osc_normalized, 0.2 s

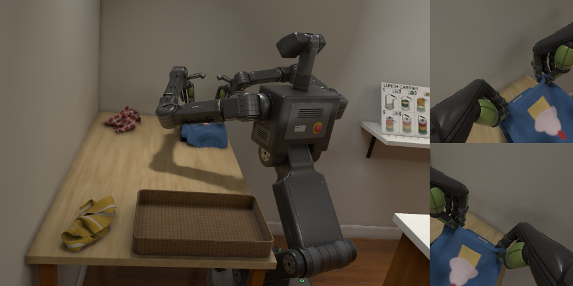R 529 88 172, 20 21 -96, 97 -17 16, 1, tips 11 40 124, 20 54 127, 4 59 126, -12 49 120, -27 50 109. L 568 213 173, 4 -30 -95, -88 44 -17, 0, tips 18 -38 124, 22 -52 126, 5 -48 125, -13 -47 121, -28 -49 109. Base. Camera -1130 977 722, 81 -45 -38, -43 -89 13

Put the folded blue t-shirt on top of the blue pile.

[0.087, -0.022, -0.083, 0.015, 0.050, 0.012, 1.00, 0.000, 0.000, 0.000, 0.000, 0.000, 0.000, 0.000, 0.000, 0.000, 0.000, 0.000, 0.000, 0.000, 0.000, 0.000, 0.082, -0.020, -0.084, 0.026, 0.039, -0.019, 1.00, 0.000, 0.000, 0.000, 0.000, 0.000, 0.000, 0.000, 0.000, 0.000, 0.000, 0.000, 0.000, 0.000, 0.000, 0.000, 0.000, 0.000, 0.000]
